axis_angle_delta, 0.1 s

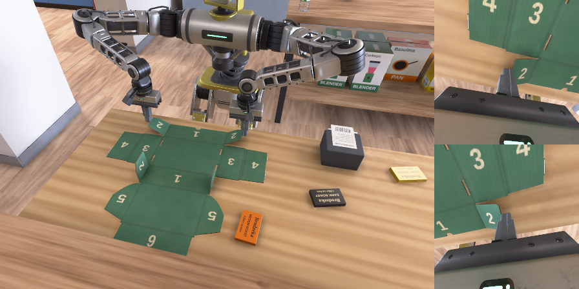R 340 -205 51, 0 -2 -100, 9 -100 2, 0. L 303 168 50, 0 1 -100, 9 -100 -1, 0. Base. Camera 1070 308 711, -69 -22 -68, -31 95 0

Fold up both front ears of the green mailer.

right position: 0.0 -0.6 0.3; rotation: 0.97 0.09 0.21 2.4
left position: 0.0 0.6 0.3; rotation: -1.00 -0.09 0.02 2.6; gripper: 0.0
base: 0.0 0.0 0.0
